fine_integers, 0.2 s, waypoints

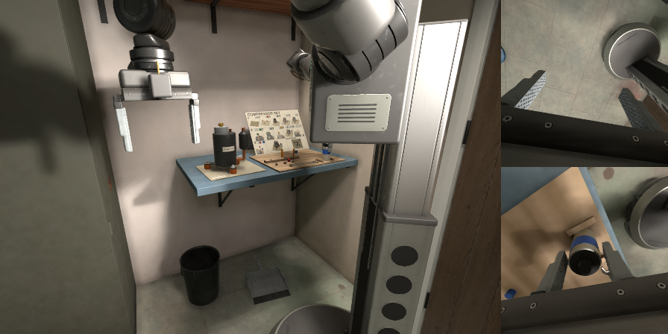R 19 -647 74, 0 0 -100, -39 92 0, 52. L 401 299 284, 0 0 -100, -73 -69 0, 110. Base. Camera 145 687 356, 22 -93 -28, -97 -22 -3
1864,-64739,7434,-6287,30758,46,5225,40144,29935,28356,28803,-12450,42,11000,0,0,0

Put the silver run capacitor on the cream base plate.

1894,-64778,6648,-6299,30769,10,5225,40160,29974,28335,28801,-12448,42,11000,-3,0,0
